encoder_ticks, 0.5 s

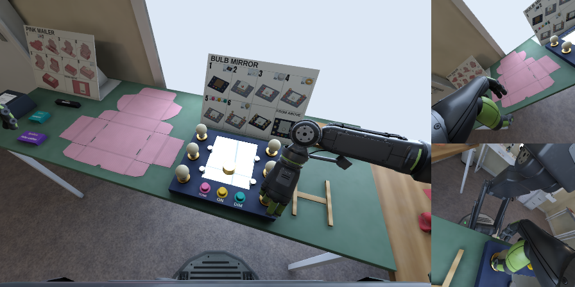R joints 69 53 -89 113 110 -82 -94, 292 -176 87, 0 0 -100, -86 51 0, 47, tips 17 15 125, 23 77 126, 6 77 125, -10 40 66, -22 39 59. L joints 86 105 -68 110 100 -69 -4, 360 483 310, 1 -1 -100, -98 19 -1, 45, tips 15 -16 125, 24 -77 125, 6 -77 125, -10 -40 66, -22 -39 59. Torso joints 429. Base. Head 0 52. Camera 97 1 612, 62 0 -78, 0 -100 0
2835,2652,1040,3333,3299,1119,978,47,17,15,125,23,77,126,6,77,125,-10,40,66,-22,39,59,3025,3242,1273,3301,3191,1264,1997,45,15,-16,125,24,-77,125,6,-77,125,-10,-40,66,-22,-39,59,429,0,0,2048,2048,2636

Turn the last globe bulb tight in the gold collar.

2852,2612,1037,3255,3317,1099,947,45,16,17,124,23,77,126,6,77,125,-10,40,67,-21,40,59,3024,3240,1272,3300,3190,1265,1997,45,15,-17,124,24,-77,125,6,-76,125,-10,-41,65,-21,-39,59,429,0,0,2048,2048,2636
